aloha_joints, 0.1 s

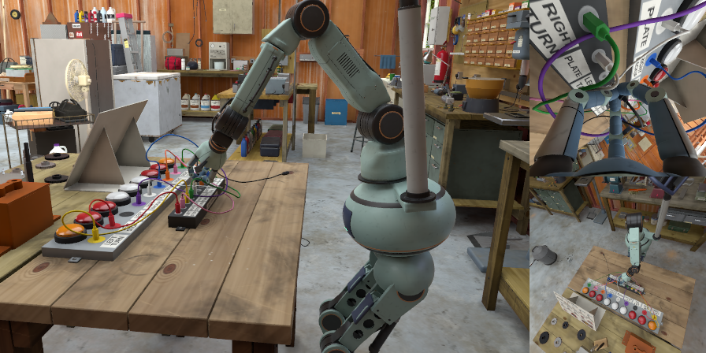R joints -19 27 114 -82 38 131, 527 36 82, 50 -44 -75, 56 -50 66, 2, tips 0 -6 142, 10 1 144, -10 1 144. Torso joints 266. Base. Camera 200 1369 464, 9 -96 -27, -100 -9 1
[-0.332, 0.468, 1.994, -1.423, 0.667, 2.288, 0.01, 0.000, -0.006, 0.142, 0.010, 0.001, 0.144, -0.010, 0.001, 0.144, 0.266, 0.000, 0.000, 0.000]

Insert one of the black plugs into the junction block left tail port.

[-0.333, 0.482, 1.999, -1.450, 0.668, 2.315, 0.17, 0.000, 0.012, 0.129, -0.020, -0.012, 0.120, 0.020, -0.012, 0.119, 0.266, 0.000, 0.000, 0.000]
